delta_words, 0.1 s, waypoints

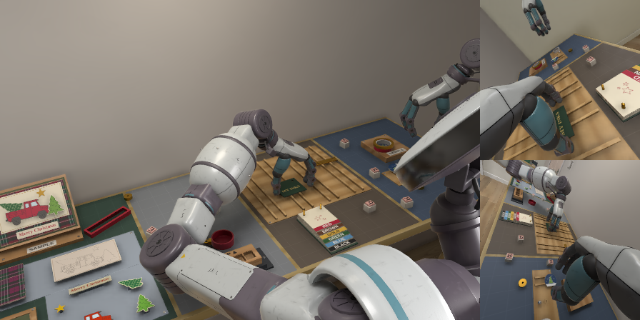R 514 657 1241, 0 100 0, -99 0 16, 39, tips 22 28 153, 33 88 154, 9 88 154. L 117 784 1170, 0 100 0, -90 0 -44, 90, tips 21 -2 153, 34 -113 155, 9 -114 155. Base. Camera 819, -3 51 86, 100 5 0

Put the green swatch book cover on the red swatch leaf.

R left 1 open 1t500500500i500500500m500500500 L down 14 tipaway 0t500499500m500501500 B500500500
